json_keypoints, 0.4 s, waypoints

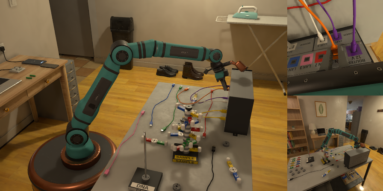R 913 403 122, 42 0 -91, 0 100 0, 15. Base. Camera 916 -1152 897, -29 83 -49, 95 32 -2
{"arm": {"points": [861.6, 402.8, 230.9, 912.6, 385.2, 122.3, 912.6, 419.9, 122.2]}, "base": [0.0, 0.0, 0.000]}

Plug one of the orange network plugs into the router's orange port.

{"arm": {"points": [869.5, 402.6, 229.8, 921.7, 392.5, 121.8, 921.7, 412.5, 121.7]}, "base": [-0.3, -0.1, 0.000]}
